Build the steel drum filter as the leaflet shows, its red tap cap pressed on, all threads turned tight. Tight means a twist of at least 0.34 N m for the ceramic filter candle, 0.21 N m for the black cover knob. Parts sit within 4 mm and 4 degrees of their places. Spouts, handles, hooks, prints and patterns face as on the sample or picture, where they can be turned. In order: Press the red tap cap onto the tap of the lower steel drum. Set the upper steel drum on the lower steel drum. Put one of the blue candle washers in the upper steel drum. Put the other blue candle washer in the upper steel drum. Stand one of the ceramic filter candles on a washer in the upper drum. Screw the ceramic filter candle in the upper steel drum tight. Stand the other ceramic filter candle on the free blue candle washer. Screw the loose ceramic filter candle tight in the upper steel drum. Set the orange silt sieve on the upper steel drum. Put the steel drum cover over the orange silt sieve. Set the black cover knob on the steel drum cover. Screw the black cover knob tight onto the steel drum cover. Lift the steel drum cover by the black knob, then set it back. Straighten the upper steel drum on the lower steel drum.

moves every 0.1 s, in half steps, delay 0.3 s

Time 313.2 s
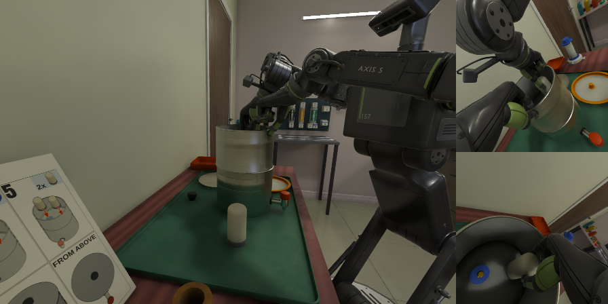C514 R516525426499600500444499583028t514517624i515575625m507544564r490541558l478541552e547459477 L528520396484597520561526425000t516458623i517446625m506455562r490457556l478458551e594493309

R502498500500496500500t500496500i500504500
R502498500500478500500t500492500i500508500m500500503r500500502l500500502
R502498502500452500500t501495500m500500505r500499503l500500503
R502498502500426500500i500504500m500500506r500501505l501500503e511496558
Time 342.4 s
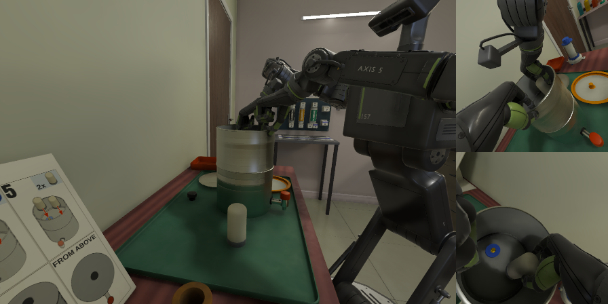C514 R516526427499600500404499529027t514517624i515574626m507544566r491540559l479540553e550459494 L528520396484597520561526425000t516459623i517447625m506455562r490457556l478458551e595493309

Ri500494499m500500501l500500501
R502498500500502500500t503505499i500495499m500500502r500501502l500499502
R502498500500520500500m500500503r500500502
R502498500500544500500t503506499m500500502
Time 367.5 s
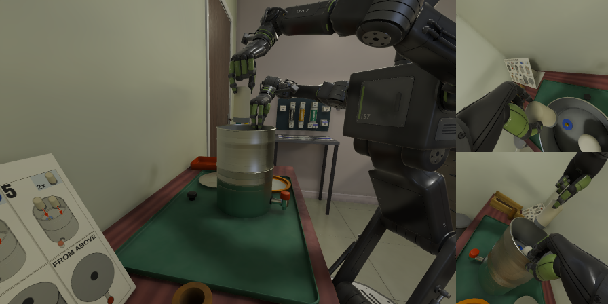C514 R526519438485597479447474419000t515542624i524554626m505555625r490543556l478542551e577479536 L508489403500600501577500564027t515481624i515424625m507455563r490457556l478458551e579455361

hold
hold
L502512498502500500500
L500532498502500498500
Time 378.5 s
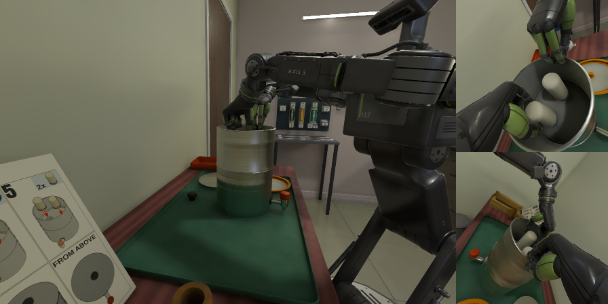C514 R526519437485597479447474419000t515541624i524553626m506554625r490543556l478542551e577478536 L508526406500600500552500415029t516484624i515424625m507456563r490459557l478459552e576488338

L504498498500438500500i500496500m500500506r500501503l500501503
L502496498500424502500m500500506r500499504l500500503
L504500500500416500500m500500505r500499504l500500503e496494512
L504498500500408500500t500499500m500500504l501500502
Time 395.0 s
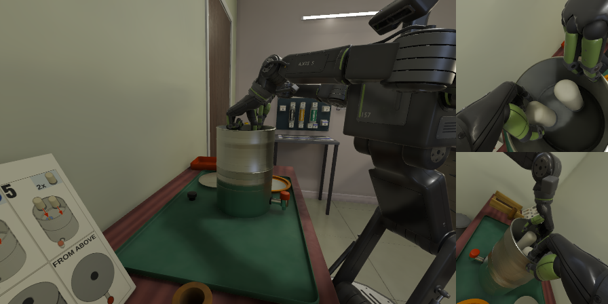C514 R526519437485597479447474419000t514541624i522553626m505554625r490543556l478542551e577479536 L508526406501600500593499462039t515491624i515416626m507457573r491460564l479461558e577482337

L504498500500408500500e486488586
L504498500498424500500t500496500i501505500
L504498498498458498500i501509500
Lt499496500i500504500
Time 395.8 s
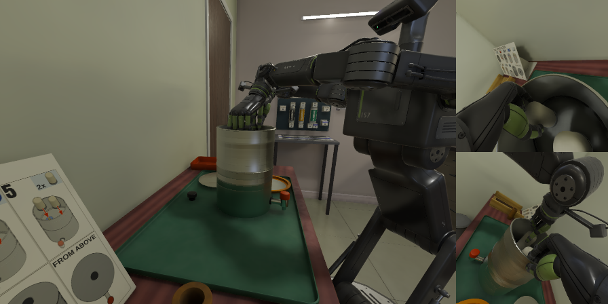C514 R526519437485597479447474419000t514541624i522553626m505554625r490543556l478542551e577479536 L508526406501600500576500565032t515487625i515423626m507457574r490460566l479461560e572479360

L502498498502580500500t500494499i501508499m500500499r500499499l500500499
L504498498500596500500t500487498i502515497m500500497r500500497l501500497e516508420
L504498500500602502500t500483497i502518496
L504498500502602500500m500500497r500500497e517510442
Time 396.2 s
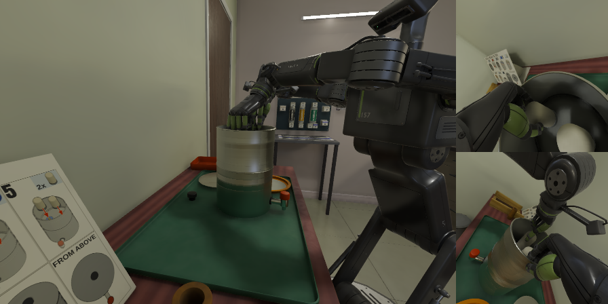C514 R526519437485597479447474419000t514541624i522553626m505554625r490543556l478542551e577479536 L508526406501600500588499548029t516484624i515424626m507457574r490460566l479461560e573479354

L502498500502596500500m500500497r500500497l501500497
L502496500502592502500t499486498i502516497m500500497
Re500498500 L502496500502586500500t499487498i502514497m500500497r500500497e500522496
L502498500502578500500t499488499i502513498m500500497r500499497l500500498
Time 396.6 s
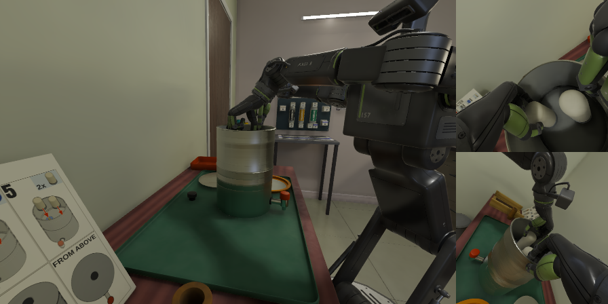C514 R526519437485597479447474419000t514541624i522553626m505554625r490543556l478542551e577479536 L508527406501600499597499476027t516483624i515425625m507457571r490460563l479461557e576482338

L502496500502564502500t499489499i502512498m500500497l500500498
L504496500502534502500t499489499i501511498m500500497r500499498l500499498
L504498500500510502500t499490499i501510499r500499498
Li501509499m500499498l500499499
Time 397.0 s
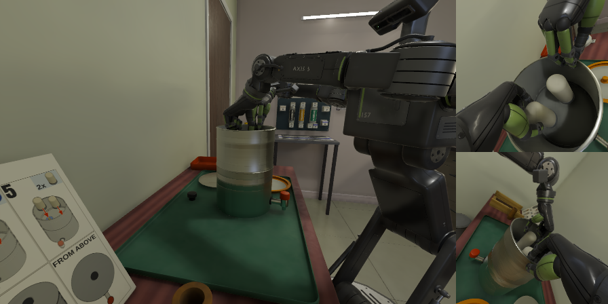C514 R526519437485597479447474419000t514541624i522553626m505554625r490543556l478542551e577479536 L508526407501600500564499423027t516484624i515426625m507457567r490460560l479461554e577486337

Lt499491499r499499499l500499499
L502498498t499494499i500505499r500499500
Lt500499500i500501500m500501501r500500501l500500501
L502498498500498500500t500502500i500498500l500501501
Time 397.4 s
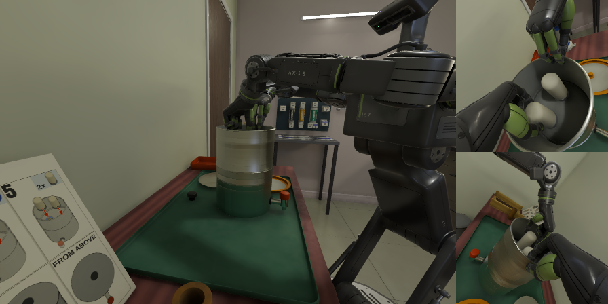C514 R526519437485597479447474419000t514541624i522553626m505554625r490543556l478542551e577479536 L508526407500600500552500414028t516484624i515426626m507456564r490459557l479460552e576488338

Lt500504500i500496500r500501500
L502498498500488500500t500507500i500491500m500500502r500501501l500501501
L502498498500462500500m500500505r500500502l500500503
L502498498500440500500t499502500m500500506r499499505e506468486
Re500498500 L504498498500426500500m500500506r500500505l501500502e504474490
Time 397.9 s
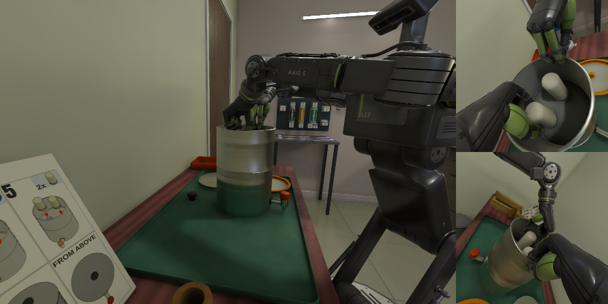C514 R526519437485597479447474419000t514541624i522553626m505554625r490543556l478542551e577479536 L508526407500600500553500415032t516487624i515423626m507457564r490459558l478460553e576488338

L504498498500418500500m500500505r500501504l500500502e498498506
L502494500500410500500t500499500r500501503
L504502500500404498500l500500502
L502496500500398500500r500500502
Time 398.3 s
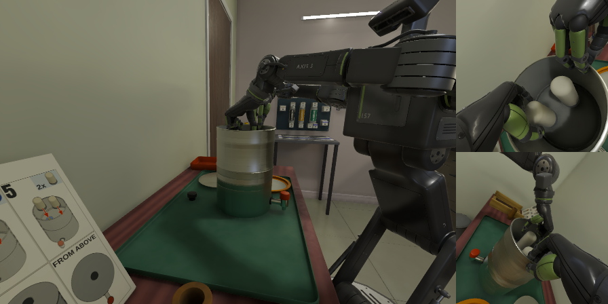C514 R526519437485597479447474419000t514541624i522553626m505554625r490543556l478542551e577479536 L508526406501600500585499448039t515491624i515416626m507457571r490459563l478460556e577484335

L502498498500396500500m500499501l501500502
L504498498500402500500
L504498498498414500500
L504498498498442500500t500495500i500509500l500501501
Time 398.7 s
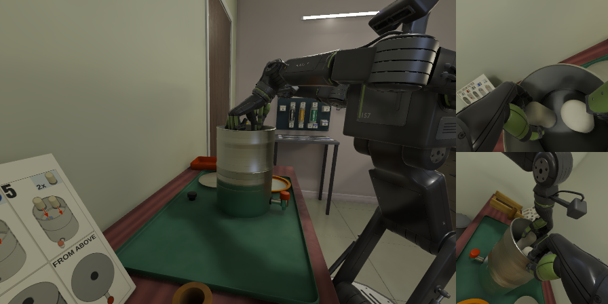C514 R526519437485597479447474419000t514541624i522553626m505554625r490543556l478542551e577479536 L508526406501600501598499517039t515490624i515416626m507457574r490460565l478460558e575481344

L504498498500474498500
L504498496500496498500i500504500e500492508
L504498498t500496500i500503500
L504498500500516500500
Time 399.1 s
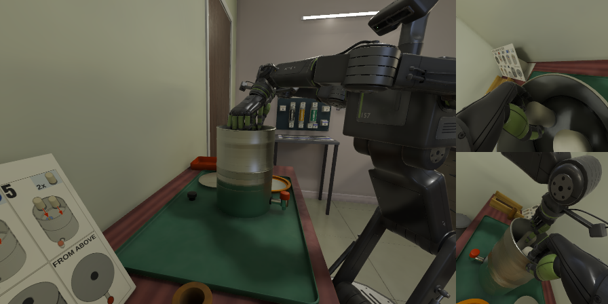C514 R526519437485597479447474419000t514541624i522553626m505554625r490543556l478542551e577479536 L508526406500600500576500565035t515488624i515421626m507456574r490460566l479461559e572481359

L502500500500542500500t500496500i500502499
L502498498500570500500t500498500i500506499
L502498498500590500500t500491499i502512498m500500498r500500498l500499498
L502498498502600500500t500485498i502518497m500500497r500500497l501500497e518514420
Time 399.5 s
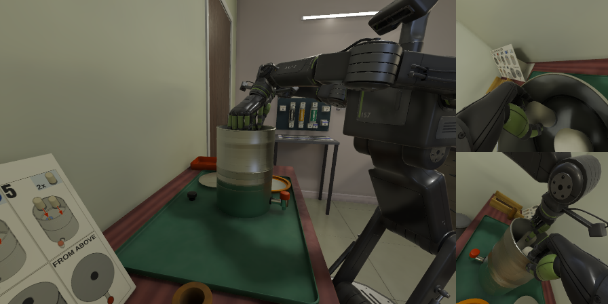C514 R526519437485597479447474419000t514541624i522553626m505554625r490543556l478542551e577478536 L508526406501600500581499558029t515484624i515423626m507456574r490460566l479461560e572480359

L504498500502602500500t499483497i502518497m500500497l501499497
L504498500502600502500t499484497i502516497m500500497r500500497l501499497e517510448
L502498500502594502500t499487497i502514497m500500497r500500497
L502498500502588500500t499491498i502511498m500500497r500500497l500500498
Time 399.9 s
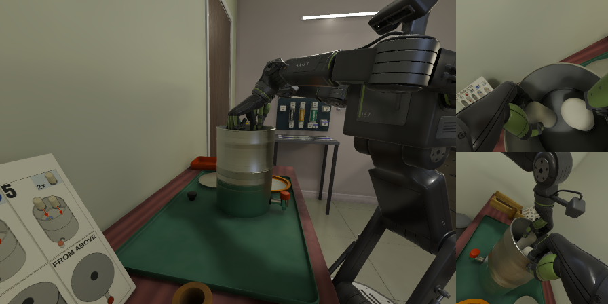C514 R526519437485597479447474419000t514541624i522553626m505554625r490543556l478542551e577478536 L508527406501600500600499495027t516484625i515426625m507456572r490460564l479461557e575482343

L502498500502582500500t499493499i501508499m500500497r500500497l500500498e496522504
L502496500502574502500i501507499m500500497l500500498
L502496500500550502500i501508499m500500497r500499498l500499498
Lt499491499m500500497
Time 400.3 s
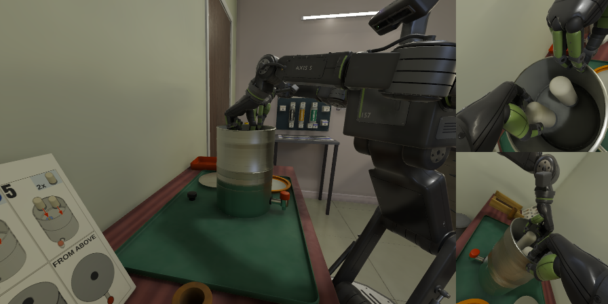C514 R526519437485597479447474419000t514541624i522553626m505554625r490543556l478542551e577479536 L508527407501600500574499433028t516484624i515426625m507456569r490460561l479460555e577486336

Lm500499498r500499499l500499499
Lr499499499
Lt499492499i501507499
Lt499497500i500503500r500500499
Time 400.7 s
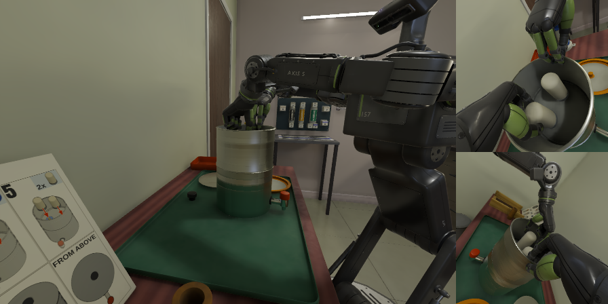C514 R526519437485597479447474419000t514541624i522553626m505554625r490543556l478542551e577478536 L508526407500600500551500414029t515485624i515426626m507456565r490459558l479459552e576488338

L502498498500498500500t500501500i500499500m500501500r501501501
Lt500503500i500497500
L502498498500496500500t500505500i500495500
L502498498500476500500t500507500i500491500m500501504r500500502l500502502
L504498496500450500500t500503500m500500506r499500504l500502504
L504498496500432500500i500496500m500501507r499501504l500501503
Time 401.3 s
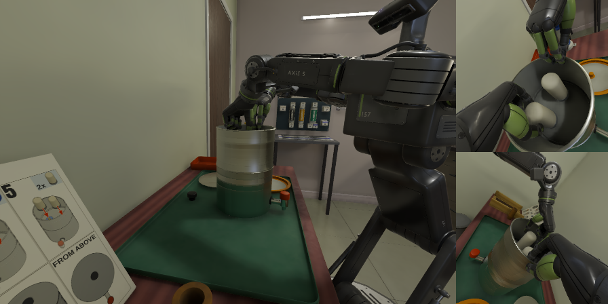C514 R526519437485597479447474419000t514541624i522553626m505554625r490543556l478542551e577478536 L508526407500600500552500415031t516487624i515425626m507456564r491459558l478459552e576488338

L504498498500422500500t500498500m500500506l500500502
L504498500500414500500r500500502l500500502
L502498500500406500500r500500502
L502498500500400500500r500500502
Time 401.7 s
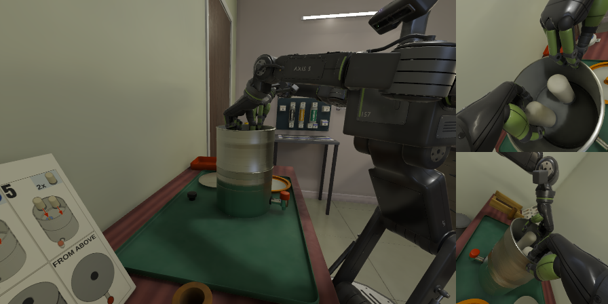C514 R526519437485597479447474419000t514541624i522553626m505554625r490543556l478542551e577478536 L508527406501600500576499436040t515491624i515416626m507457570r490460562l478460555e577485335

L502498500500396500500m500500501r500500502l501500502
L502496498500398500500e482488586
L504498498500408500500
L506498500500426500500t500495500i500505500l500500501
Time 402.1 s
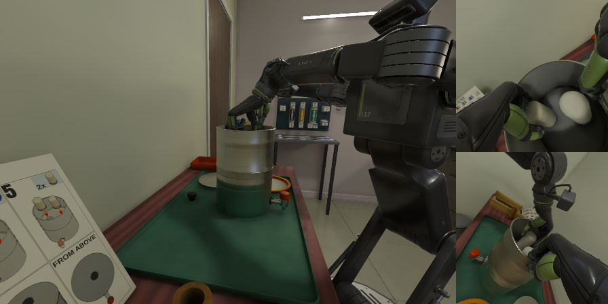C514 R526519437485597479447474419000t514541624i522553626m505554625r490543556l478542551e577478536 L508527406501600500600499498038t515490624i515417626m507457573r490460564l478461557e575479342

L504498500500458500500i500509500
Li500504500
L504498496500500498500t499496500i500505500
L504498498500508498500i500501500
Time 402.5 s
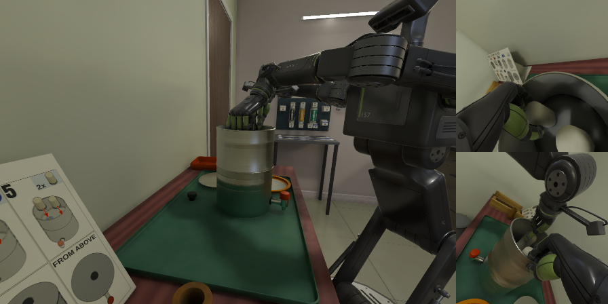C514 R526519437485597479447474419000t514541624i522553626m505554625r490543556l478542551e577478536 L508526406500600500580500560037t515489624i515417626m507457574r490460566l479461559e572478358

L502498500500530500500t500496500e503496474
L502498500500556500500i500506499
L504498498500580500500t500491499i501513498m500500497r500499498l501500498e512498426
L504500498502596500500t500485497i503519496r500500497
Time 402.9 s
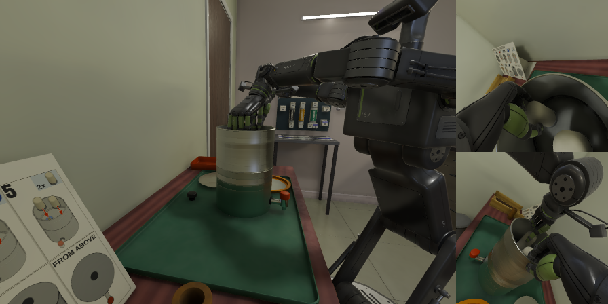C514 R526519437485597479447474419000t514541624i522553626m505554625r490543556l478542551e577478536 L508526406501600500577499564029t515484624i515423626m507457574r490460566l478461559e572478360

L504498498502602500500t499484497m500500497l501500497
L504498498502602500500i502517497m500500497r500500497e516516440
L502498500502596502500t499486498i501516497m500500497r500500497l500500498
L502498500502590502500t499487498i501515497m500500497r500500497l500500498
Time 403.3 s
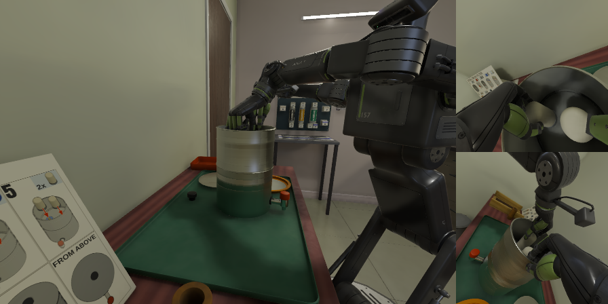C514 R526519437485597479447474419000t514541624i522553626m505554625r490543556l478542551e577478536 L508527406501600500599499514027t516483624i515425625m507457572r490460564l479461558e574478345

L502498498502584502500t499488498i502513498m500500497r500500497l500500498
L502498498502578500500t499490498i502511498m500500497l500499498
L502498500502566500500t498492499i501510499m500500497r500499497l500499498
L502498500502538502500m500500497l500499498
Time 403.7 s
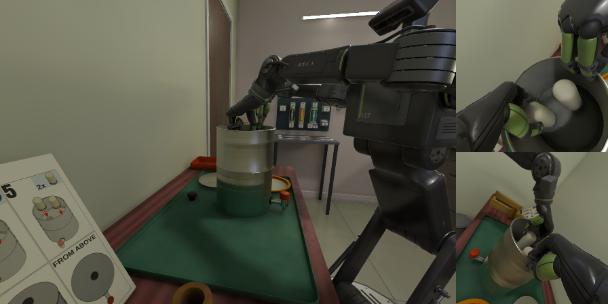C514 R526519437485597479447474419000t514541624i522553626m505554625r490543556l478542551e577479536 L508527407501600500584499446027t516483624i515425625m507457569r490460561l479460555e577483336

Lt498490499m500499498l500499498
Lt498491499i501508499m500499498r500499499
Lt498493499i501506499m500499499r499498500
Lt499495499i501504499r500499500
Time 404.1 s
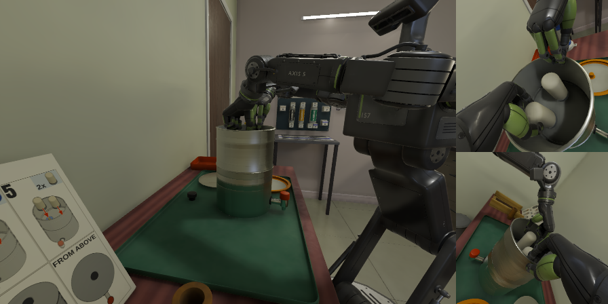C514 R526519437485597479447474419000t514541624i522553626m505554625r490543556l478542551e577479536 L508527407500600501552501414028t516484624i515426626m507457565r490459557l478459552e576489338

L502498498500498500500t500499500i500501500m500500501r500501500
Lt500501500i500499500m500501501
L502496498498498500500t500504500i500497500r500501500e498490502
L502498500500488500500t500506500i500492500m500501501r500500501l500501501e500488498
L502498500500466500500t499507500i500491500m500501505r500501504l500501504
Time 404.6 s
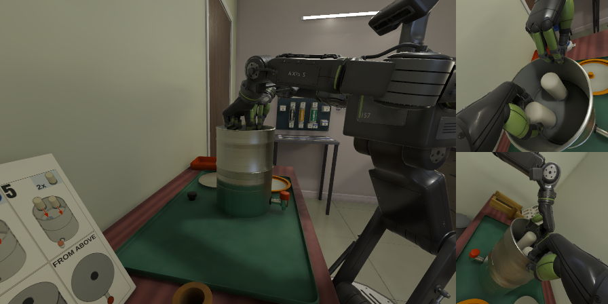C514 R526519437485597479447474419000t514541624i522553626m505554625r490543556l478542551e577479536 L508527407500600501552501414029t516484624i515425626m507455563r490458557l478459551e576489338

L502498498500442500500t499503500i500494500m500500506l500501503
L502496498500428500500t499500500i500498500m500500506r500500506l501501506
L504498498500420500500i500501500m500499505e498488506
L504498500500410500500m499500504l501501504e493500522
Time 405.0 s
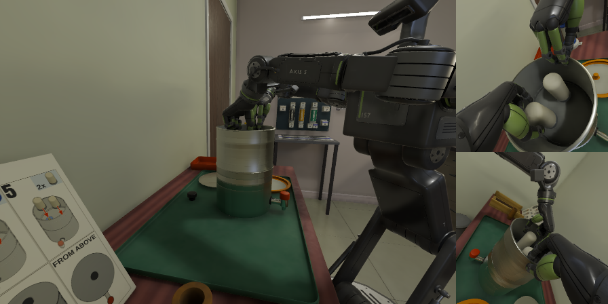C514 R526519437485597479447474419000t514541624i522553626m505554625r490543556l478542551e577479536 L508527407501600500562500421038t516490624i515418626m507457565r490460558l478460553e577486337

L502498500500404500500r500500502l500500502
L502498500500400500500r500500502l500500501
L502498500500396500500m500500501
L504498500500400500500
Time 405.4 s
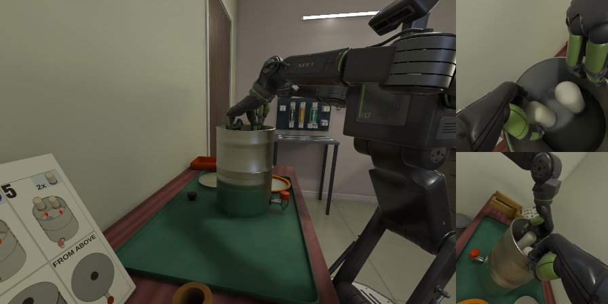C514 R526519437485597479447474419000t514541624i522553626m505554625r490543556l478542551e577479536 L508527406501600500595499469039t515490624i515416626m506457573r490460564l479461558e576483337

L504498498500414498500e486490588
L506498498500438498500t500496500i500509500
hold
L504500498t500496500i500505500
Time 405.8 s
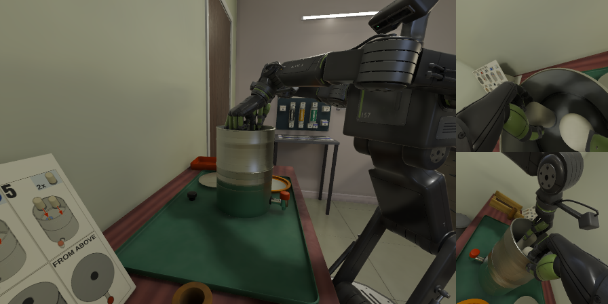C514 R526519437485597479447474419000t514541624i522553626m505554625r490543556l478542551e577479536 L508527406500600501591500542038t515490624i515417626m506457574r490460566l479461559e573480352

Lt500496500
L504498500500516500500t500496500
Rt503523490m501488494 L502498500500544500500t500496500
L502498498500564500500t500498500i500505499
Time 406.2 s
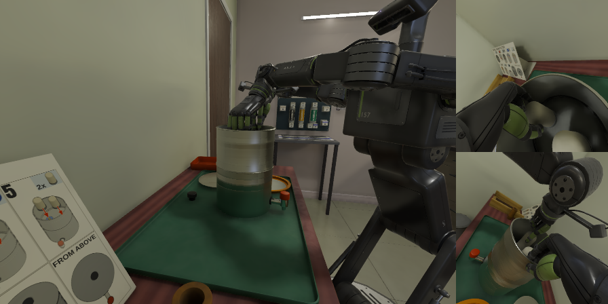C514 R526519437485597479447474419000t514541624i522553626m505554625r490543556l478542551e577478536 L508527406501600501576499565032t515487624i515423626m506457574r490460566l479461559e572479360

L502498498500574500500t500492499i501511498m500500498r500500498l500500499
Rm498486492 L504498498500562502500t500486498i502517497m500500497r500500497l500500497e511502448
L504498498500534502500t500483497i502517497m500500497l501500497
Lt500482497i502518497m500500497r500500497
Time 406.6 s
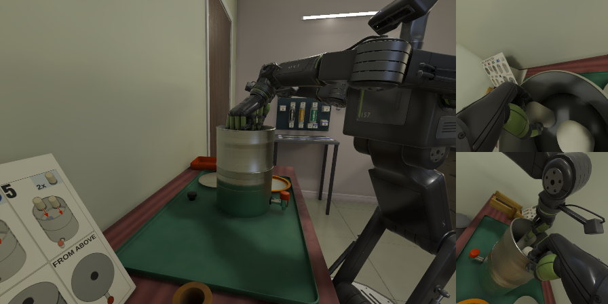C514 R525519437485597479447474419000t514541624i522553626m507554625r490543556l478542551e577478536 L508527407501600500591499541029t516484625i515423626m506457574r490460566l479461559e573480352

Ri498484493m496485491 L502496498502502500500t499484497i501516497m500500497r500500497l501499498
Lt499486497i501514497m500500497l500500498
Ri496486494m497486492 Lt499489498i501511498m500500497r500500497l500500498
Ri493491496m501490495 L502496498500514500500t499493499i501506499m500500497l500500498
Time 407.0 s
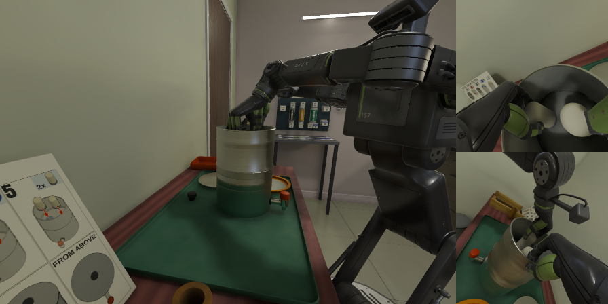C514 R526519437485597479447474419000t515541624i522553626m509553625r490543556l478542551e577479536 L508527407500600500599500514026t516483624i515426625m506457571r491460563l479461556e574480345

L502498498500544500500t499493499i501505499m500500497r499499498l500499498
Rt500524489i495487494m497486492 L502498498500568500500t499494499i501504499m500499498
Ri495485493m498486492 L502498496500578500500t498492499i501506499r499498499
Rt501523490m500488493 L502496498500564502500t498489499i501509499l500499499
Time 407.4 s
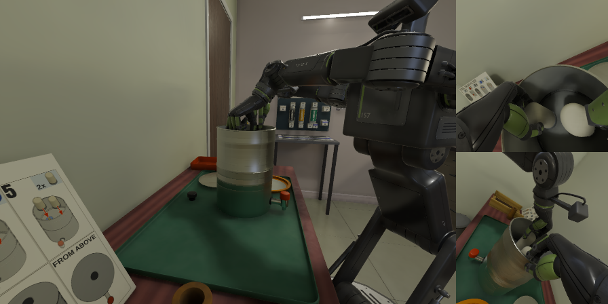C514 R525519437485597479447474419000t517540624i525553626m508553625r490543556l478542551e577479536 L508527407501600500600499509028t516484624i515427625m506457567r491460559l479460554e574480344

Ri496484493m502490495 L500496498502534502500t498484498i501514498m500499499r500499499
Ri497483492m500488493 Li502515497m500499498r500499498l500499499
Lt498487498i501513498
Ri499481491m500487493 Lt498490498i502510498l500500499
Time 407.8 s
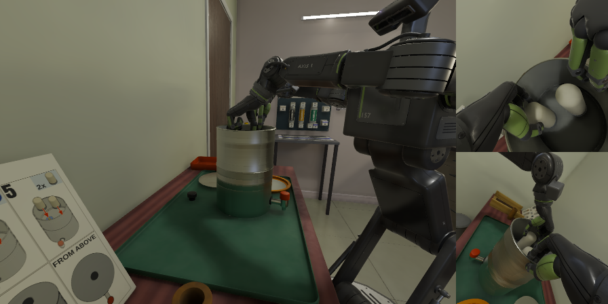C514 R526519437485597479447474419000t515541624i523554626m505554625r490543556l478542551e577479536 L508527407501600500592499461028t517484624i515426625m506456565r490458558l478459553e577485337

L504498498500514500500t498493499i501507499
L504498498500546500500t498494499i501505499m500501501r500500501l501500500
Ri498482492m498486492 L504498498500568500500m500501502l501500501
L502498498500578500500t498491499i501508499
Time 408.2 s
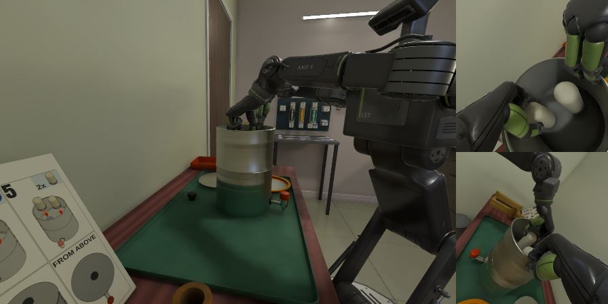C514 R526519437485597479447474419000t515541624i521554626m507554625r490543556l478542551e577479536 L508527407500600500590500457028t516484624i515426625m506455563r490457556l478458551e577485336

Ri497484493 L502496500500564502500t498489498i501511498m501500500e493510522
Ri494488495m496485492 L502496500502534502500t498487498i501513498r500500499
Li501512498m500499498l500500499
Ri495486494m496485491 L504496498500502500500t498488498r500499499
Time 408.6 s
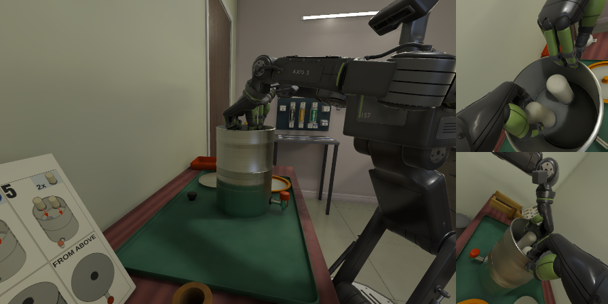C514 R525519437485597479447474419000t517541624i527553626m508553625r490543556l478542551e577479536 L508527407501600500564499423028t517484624i516425625m506456565r490458557l478458552e576490337

Lt498489498i501511498
Lt498490499i501510499
Ri495485493m501489494 Lt499495499i501506499
Rm502491495 L502496500500498500500t500499500i500501500r500501500
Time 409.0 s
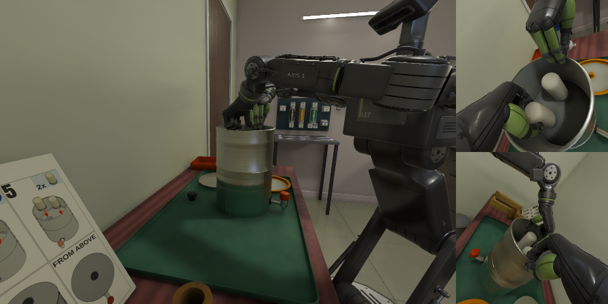C514 R526519437485597479447474419000t517541624i525554626m508554625r490543556l478542551e577478536 L508527407500600501552500414028t517483624i515426625m506455563r490457557l478458551e576490339

Lt500502500i500498500
Rt501522490i496484493m500488494 L502498500500498500500t500504500i500496500
L502498498500486500500t499507500i500491500m500501502r500501502l500501501
L502498498500460500500i500493500m500501506r500501504l500501504
